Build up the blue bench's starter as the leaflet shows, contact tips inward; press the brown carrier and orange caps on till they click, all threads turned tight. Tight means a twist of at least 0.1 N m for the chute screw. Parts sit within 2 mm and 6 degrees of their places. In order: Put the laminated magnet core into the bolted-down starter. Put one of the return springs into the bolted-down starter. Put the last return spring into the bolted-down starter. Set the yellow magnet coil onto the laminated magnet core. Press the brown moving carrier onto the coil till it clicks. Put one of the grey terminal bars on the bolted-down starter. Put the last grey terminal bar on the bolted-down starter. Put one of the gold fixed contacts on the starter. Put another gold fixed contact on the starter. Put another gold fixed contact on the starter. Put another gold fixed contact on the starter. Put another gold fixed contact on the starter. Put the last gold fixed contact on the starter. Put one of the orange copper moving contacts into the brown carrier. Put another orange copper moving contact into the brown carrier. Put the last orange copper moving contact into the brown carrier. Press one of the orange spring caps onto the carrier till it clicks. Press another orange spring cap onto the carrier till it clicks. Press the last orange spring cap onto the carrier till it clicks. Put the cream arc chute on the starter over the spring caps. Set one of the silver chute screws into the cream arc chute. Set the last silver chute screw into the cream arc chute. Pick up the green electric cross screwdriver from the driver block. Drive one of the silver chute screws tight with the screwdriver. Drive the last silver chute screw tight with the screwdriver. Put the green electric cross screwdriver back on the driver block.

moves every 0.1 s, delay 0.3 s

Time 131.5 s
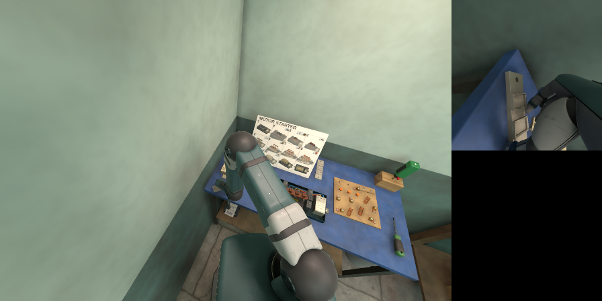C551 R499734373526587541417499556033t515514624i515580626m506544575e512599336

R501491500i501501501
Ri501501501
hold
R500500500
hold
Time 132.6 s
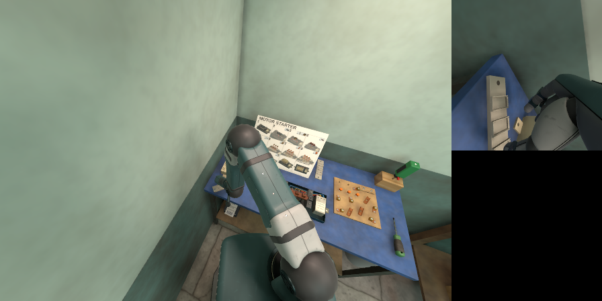C551 R498725373526587541417498556039t515510625i515585626m506544575e513590334

Rt500494499
hold
hold
R502502502496505503500t500513502i500488502
R504504503493511507500t500517500i499482497
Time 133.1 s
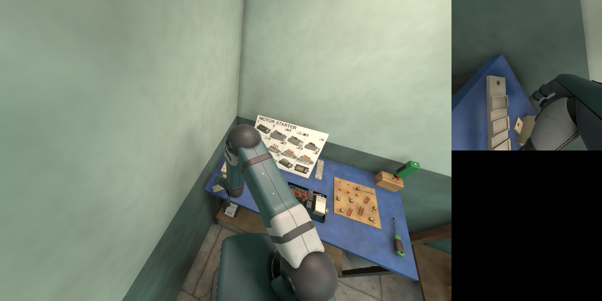C551 R498725373526587541417498556072t515488623i516605624m506544575e513590334

R505504504492513508500t500515498i500484495
R506504504492513508500t500510493i500486484
R506504504493513508500t500511487i500495493
R506505503493513507500t500509486i500496493
R505505504493513507500t500504491i501498495
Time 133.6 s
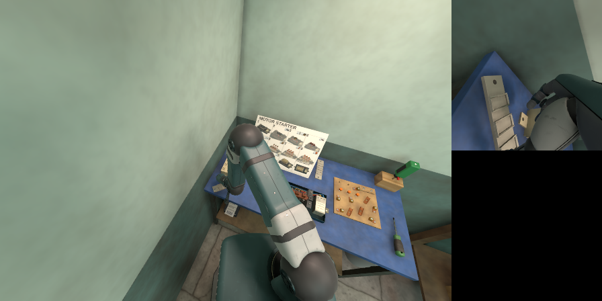C551 R500727374523593528427497568045t515505623i515586620m506544575e514590335

R505505504493513507500t499500500i500497498
R506505503493514507500t500505501i501494498m500500497
R506505503493513507500t500503499i500498500m500500499
R504503502496508504500t501506497i501496498m500500498
Rt501508496i501493496m500500497
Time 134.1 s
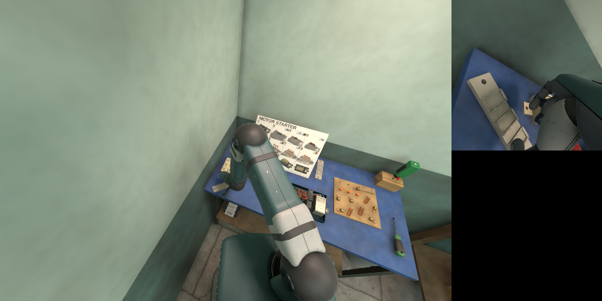C551 R502730375515598512444498583032t515514609i516579609m506544575e518590336

hold
Rt500495499i499506500m500500503
Rm500500504
hold
hold
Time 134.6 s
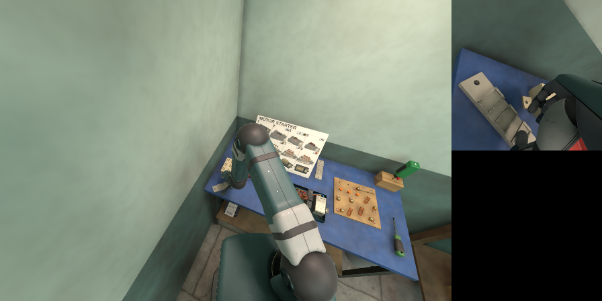C551 R504731376509599504455500589018t516524607i517569606m506544570e519591337

hold
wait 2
R501508500
R501516500500499499500
R501515500
R500511499
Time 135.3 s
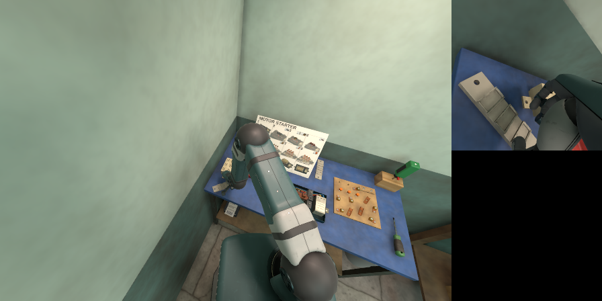C551 R504731376510599505455500589031t516516607i516579608m506544574e519591337

R500508500
R500507500
hold
R500501500
hold
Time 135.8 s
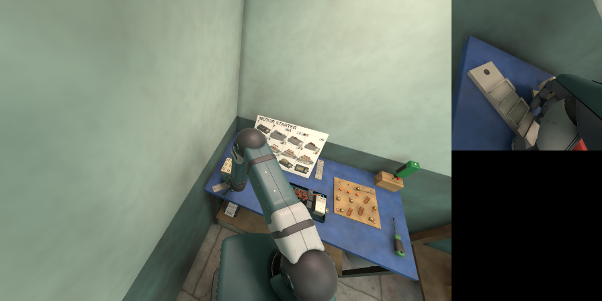C551 R504738376510599504454501589031t516516607i516579608m506544574e519598339

Ri500500501
R500501500500500500500t501504500i501495501
Rt501505499
Ri501495500
Rt500504500i500495500
Rt500503500i500495500
Rt500499500i499500500
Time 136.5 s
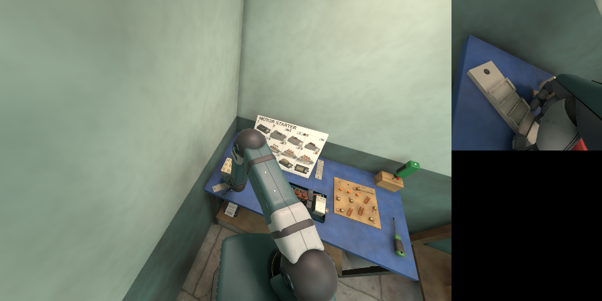C551 R504739376510599505454500589025t517519606i517575608m506544574e519599339

Rt500500499i500498499m500500499
Rt500502499i501496499m500500497
Rt500504499
Rt500504499i501495499m500500497
Rt500505499m500500497
Ri500495499m500500497
Rm500500497
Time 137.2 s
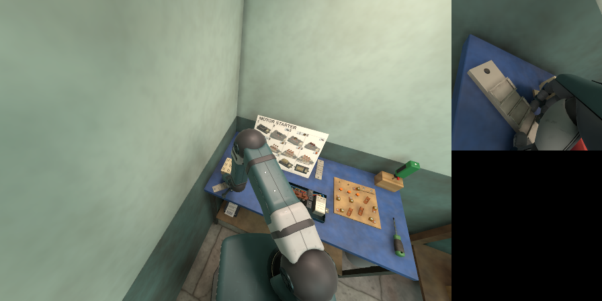C551 R504739376510599505454500589022t517521606i517572607m506544572e519599339

Rm501500497
R500501500502496498500
R500501500503493495500m500500497
R500501499503492495500
R500501499503492495500
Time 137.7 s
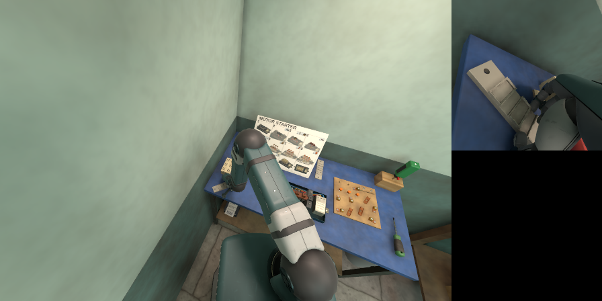C551 R504739376511599505454500589021t517521606i517572607m506544567e519599339

R500501500502494496500m500501498
hold
hold
Rt500503499i501496499
Rt500501500i500499500
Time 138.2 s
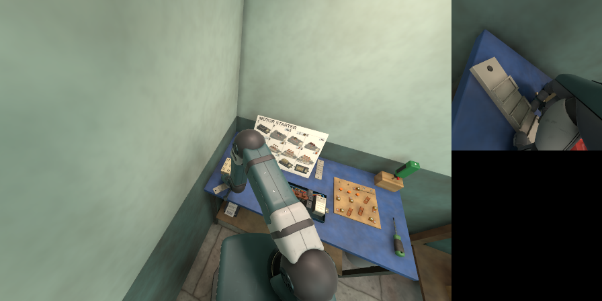C551 R504739376517598512443500582022t517521606i517571607m506544564e518599339

Rt500499500i500501500m500500501
Rt499497500i500503500
Rt499495500i499505500
Rt499494501i499507501m500499505
R500500500t499496501i499507501m500500506
Rm500500506
Rt500499500i499504501m500500505
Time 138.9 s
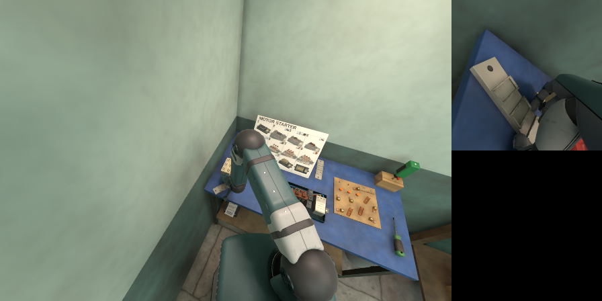C551 R504739376517598512443500582026t516519606i517574606m506545564e518599338

Rm500499504
Ri500501501m500499503
hold
Rm500500501
Rt500501500
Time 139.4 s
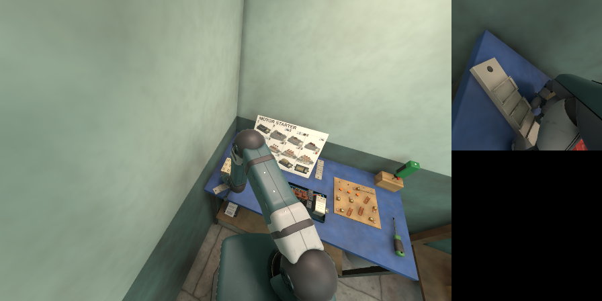C551 R504739376517598512443500582032t515515607i516580607m506544572e518599339

R500500500i500500501
R500500500499501501500
R501500500498506503500
R501500500496509506500i500499501
R501501501497507504500
R501502501
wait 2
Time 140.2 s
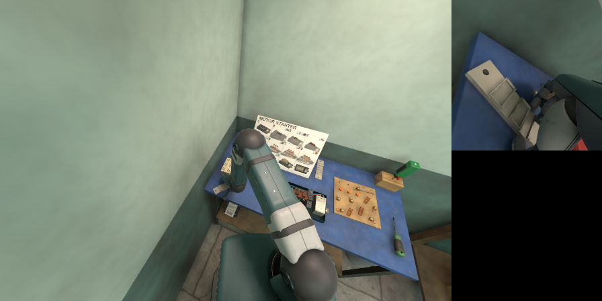C551 R504739376513599508449500586031t515516607i516580608m506543574e518598338

Rt501504499i501495500
hold
Rt501505499
Rt501504500i501495500
Ri500495500
Rt500502500i500495500
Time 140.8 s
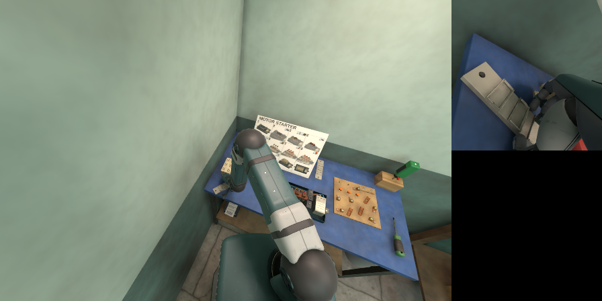C551 R504739376512599507451500587025t516519606i516575608m506543574e519599339

Rt500503499i501496499m500500499
Rt500509497i501490496m500500497
Rt501514496i503486494
Rm500500497
Rt502516495i503484494m500500497
Rt501516495m500500497
Rm500500497
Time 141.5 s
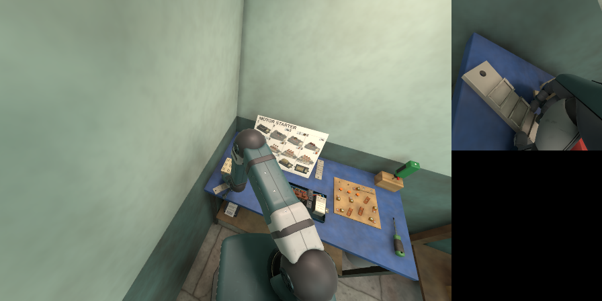C551 R504739376512599507451500587021t517522606i517571607m506543571e519599339

Rm500500497
hold
R500489500m500500497
R500467500
R503451501500501500500
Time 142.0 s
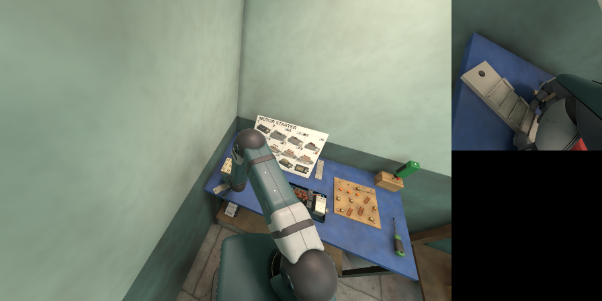C551 R504739376512599506451500587021t517522606i518571607m506544567e519599339

R507447502500502500500m500501498
R516451504500504500500
R527458507500507500500
R538469509499510500500
R547482510499512500500
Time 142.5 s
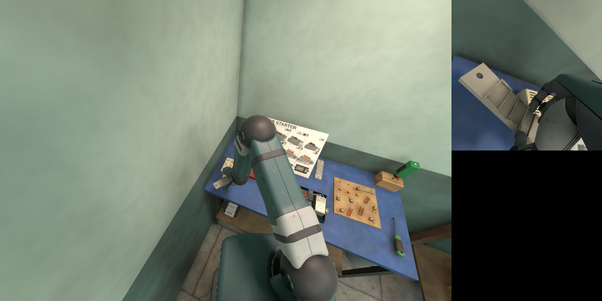C551 R506718376512599507453500588021t517522607i518571608m506544563e521581334

R552492508500512500500
R554497506500513500500
R556499503500513500500
R556500501500513500500
R556500498500513500500
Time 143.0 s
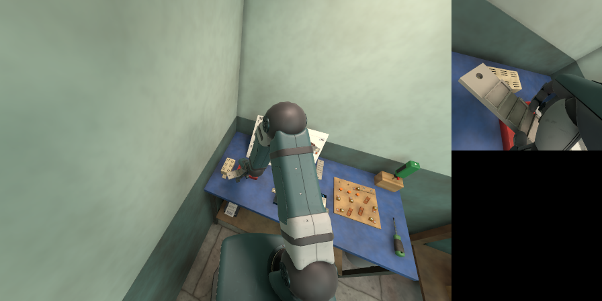C551 R529706380512599504471500596021t517522607i518571608m506545563e535568330

R556500496500513500500
R556499493500513500500
R556499490500513500500
R554500487500513500500
R554500485500513500500
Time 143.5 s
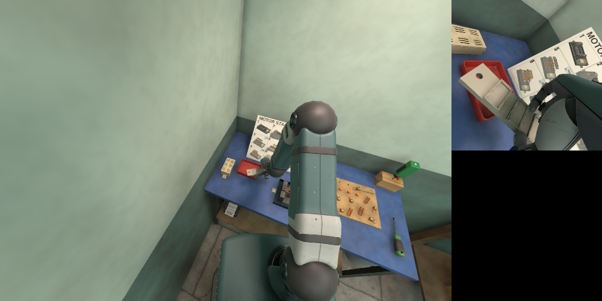C551 R558706379512599500496500600021t517522607i518571608m506545563e552568330

R553500482500514500500
R552499479500514500500
R551500477500513500500
R550501475500513500500
R543511476500511500500
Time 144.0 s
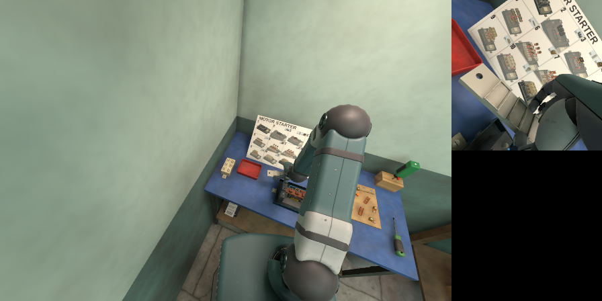C551 R586706371511599497522500598021t517522607i518571608m506545563e569568326

R531528481500508500500
R519531488500505500500
R509516494
hold
hold
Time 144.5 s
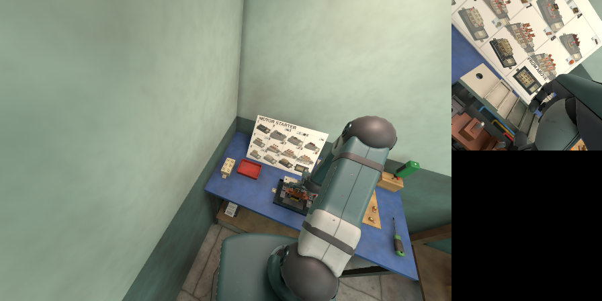C551 R606712361509599495540501592021t517522607i518571608m506545563e585573323

R500500500
R500502501499500500500
R500505501498500501500
R500507500
R500507500t502516493i502485494
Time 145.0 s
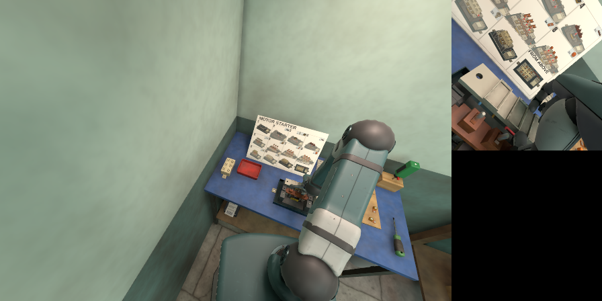C551 R608716359510599495542501591021t517522607i518571608m506545563e587576323

R500505500
R500505500
R500505500
R500506500
R500508500
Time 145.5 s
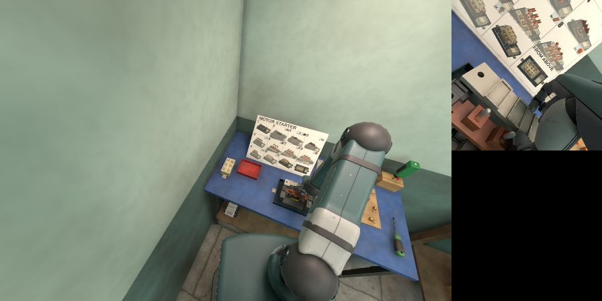C551 R608720359509599493542502591021t518522607i517571608m506545563e588579324

R500509500
R500507501
R500502500
R500500500500500500500
hold
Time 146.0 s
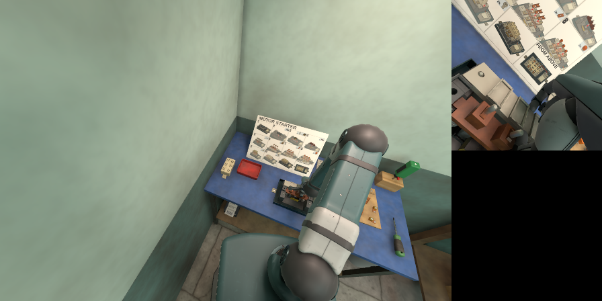C551 R608723359509599493542503591020t517523605i517571608m506545563e588582325

Rt501515496i502484493
Rt501508498i501491497
Rt500500499i500499500
Rt500498500i500502500
Rt499496500i500504500
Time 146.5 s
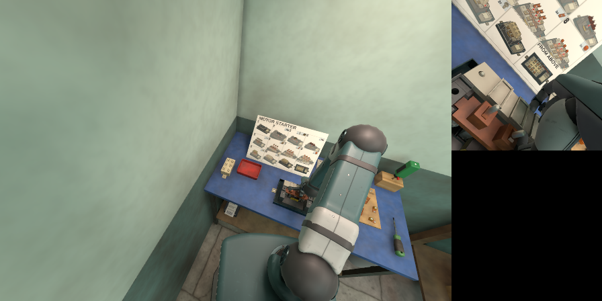C551 R608723360509599493542503591020t517523605i517571608m506545563e588582325

Rt498496500
hold
Rt501499500i500502500m500500502
Ri500501500
hold
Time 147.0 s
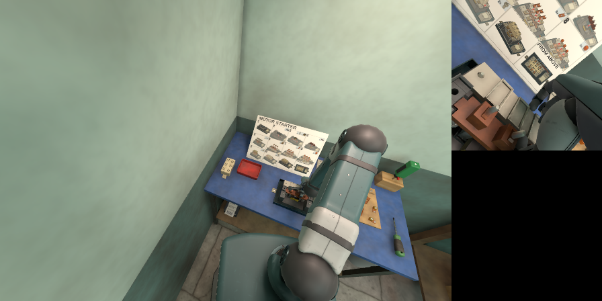C551 R608723360509599493542503591026t516519606i517575608m506545563e589582325

Rm500499503
Rt499499500m500499505
Ri499500499m500499507
Rm500500506
R500492500m500500504
R500478500t500499500
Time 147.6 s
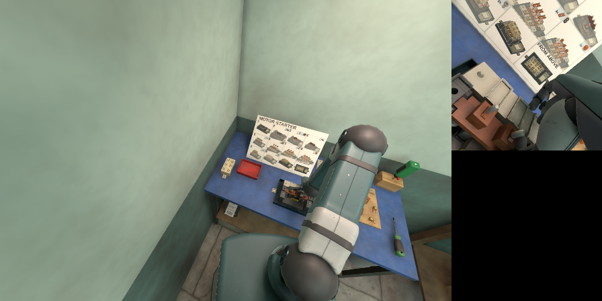C551 R608723359509599493542503591026t516519606i517576608m506543568e589582325

R500469500m500500501
R500467500
R500475500m500500501
R500488499
R500497500
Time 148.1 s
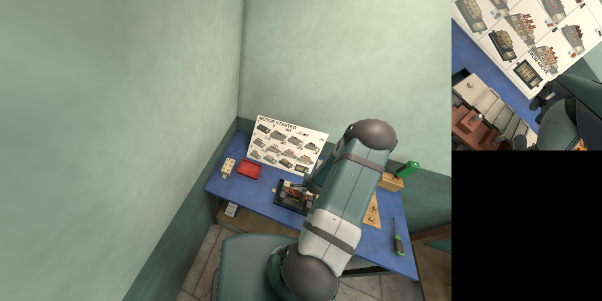C551 R609713360509599493542502591027t516518606i516576607m506543573e587575322

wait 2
Rt501500501i500501502
Rt502495508i499507510
Rt501487516i498518517
Rt499477516i499523514
Rt498476508i501517506
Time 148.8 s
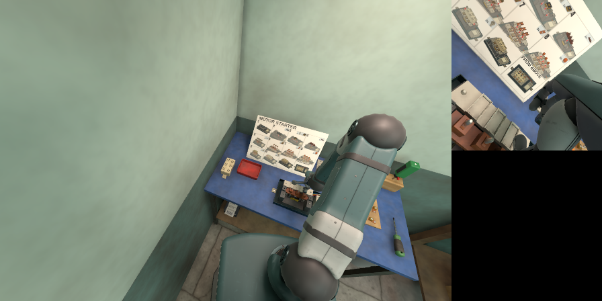C551 R608708359509599493542503591027t516518606i516577608m506543574e585569319

Rt500483501i501510499
Rt499492499i501504499
hold
hold
R502498501t500501500i500499500
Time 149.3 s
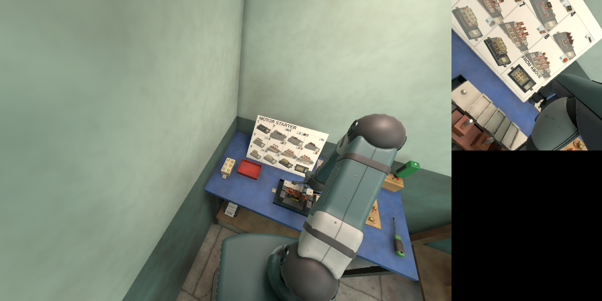C551 R608708359509599493542503591068t516491624i515603624m506543574e585569319

R509488508502504502500t500511501i500489501
R518479516504509504500t500509501i500491501
R525484521506513505500t500508501i500492501
R529494523507515506500t500504501i500496501
R532499525508515506500t500510501i500490501m500500498
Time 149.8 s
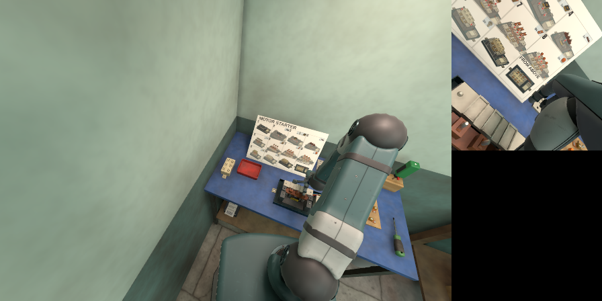C551 R610706361507600494544502590066t516491624i515601625m506543574e585568318

R532500525508515505500t500503500i500497500m500501500
R533500524508515506500t500508500i500493500m500500498
R533500523508515506500t499496499i499505499m500500501
R534500523509515505500
R535501523509514505500
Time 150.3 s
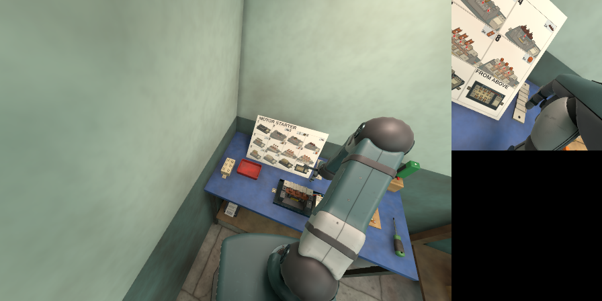C551 R623702373497600505564498577048t516503625i516589626m506543573e589570318

R535503522509515506500t500498500i500502500
R536507521509515506500
R534519519509513505500
R529532516508511504500
R520543510505507503500
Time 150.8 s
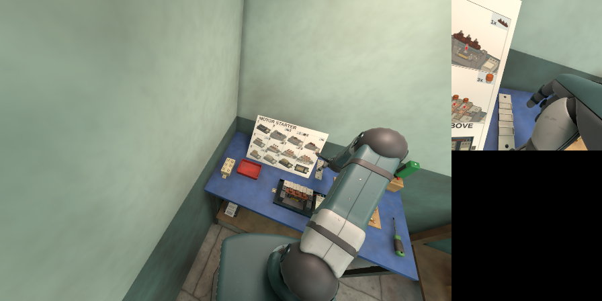C551 R643703388489596524585497553053t515500624i515593625m506543574e595581319

R511546504503504501500
R504530500
hold
hold
hold
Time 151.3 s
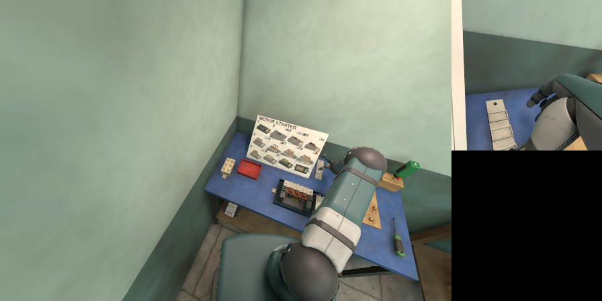C551 R656720396487592536593499537053t515500624i515593625m506543574e601604323

R500509505504503501500t500505500i500495500
R499518511509507503500
R498522513511508503500i500495500
R498520511510507503500t500503500i500496500
R499517506506504502500t501511500i501489500m500500498
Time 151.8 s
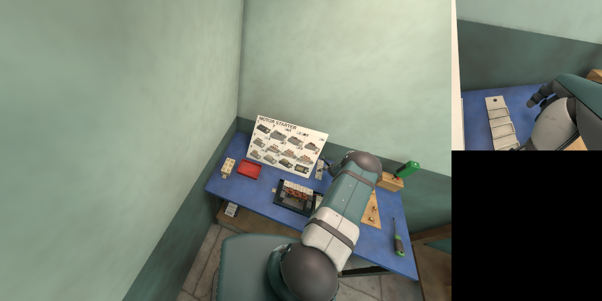C551 R656724397487591540594498535052t515501624i515592625m506543574e602608323

R500514502t500504500i500496500m500500499
R500508500t500498500i500503500m500500501
hold
Rm500500501
Rt498496500
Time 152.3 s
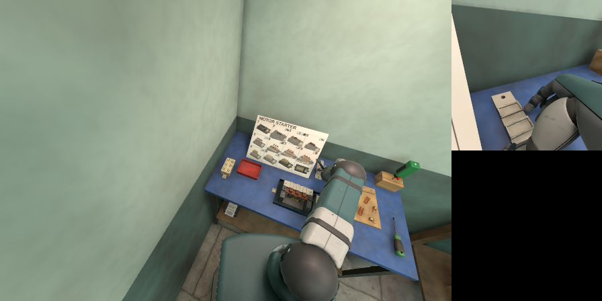C551 R656734402488584552597499525036t516511625i515581625m506544573e601622324

R501501500
R501500501495495498500t497496499
R501500502489491496500
R502500502488489495500
R502500501488488495500t496499500
R502500501488487495500
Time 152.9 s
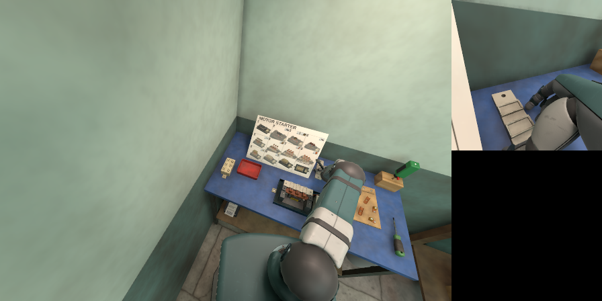C551 R656734403487586550596498528044t517506625i515587625m506543574e601622324

R502500502489487494500t496501500
R501500502490487494500
R501500502490486494500t496503500
R502500502491486493500
R502500502492486493500t498503500
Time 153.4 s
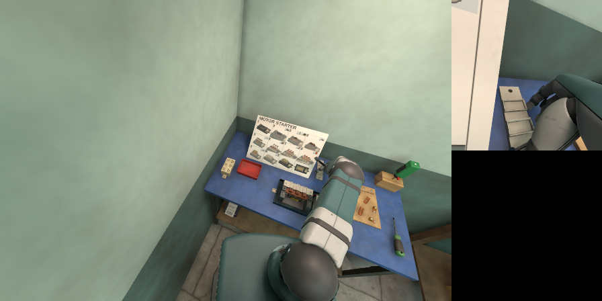C551 R657734403487596526587498549047t516503624i515587625m506543574e600623324

R500500503493486492500
R500500503493486492500t500503500
R500500502493486492500
R500500501493486492500
R500500501494486491500t500501500
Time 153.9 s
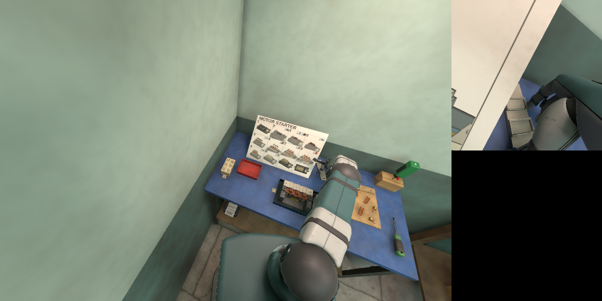C551 R658734403496600507571498570045t513505624i515587625m506543574e599625325

R500500501495486491500t501501500
R499501501495486490500
R499501501495486490500
R500501501496487490500
R500501501497488490500t500500501
